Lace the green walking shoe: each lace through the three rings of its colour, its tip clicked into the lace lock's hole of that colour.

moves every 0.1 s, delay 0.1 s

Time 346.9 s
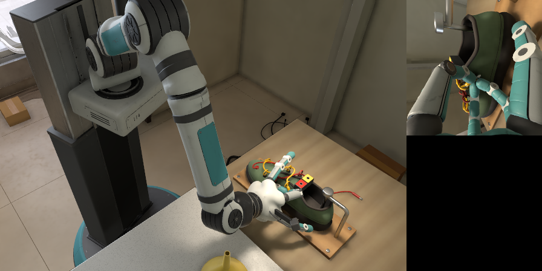C544 R552684391574541553436567538005t500491633i592470644m507510633r494510633l407470643e474573404

R499499500
R498499498
R497499497
R496499495
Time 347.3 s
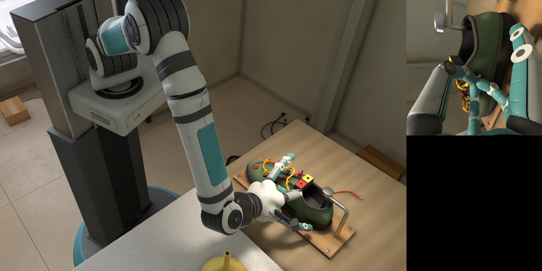C544 R552684390574541554436567538005t500491633i590471645m507510634r494510633l410471644e474573404

R496500494t500505496i499500500m497495496r502495497l501500501
R496500495
R497500496
hold
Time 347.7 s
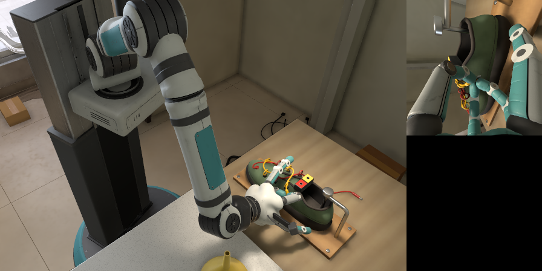C544 R551684388574541553436567538005t500491633i589471645m507510634r494510633l411471645e474574403

hold
hold
R499498498497498501500
R498498495494496502500
R498497493490493504500
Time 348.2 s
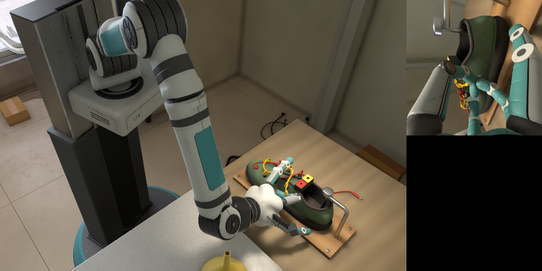C544 R551684387573542554435567536005t500491633i589471645m507510634r494510633l411471645e473574403

R498497491487491505500
R498496489486491505500
R498497489486490505500
R499497487486490505500
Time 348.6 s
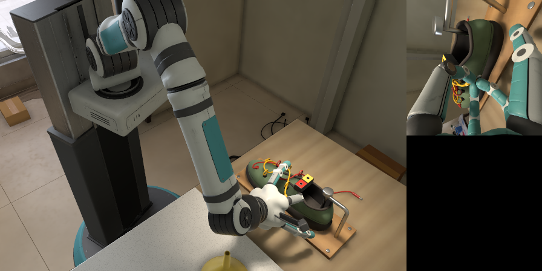C544 R550684383563556553427567516005t500491633i589471645m507510634r494510633l411471645e473571405

R500498486486490506500
R500500485486490506500
R501501483486490506500
R502502483487489506500
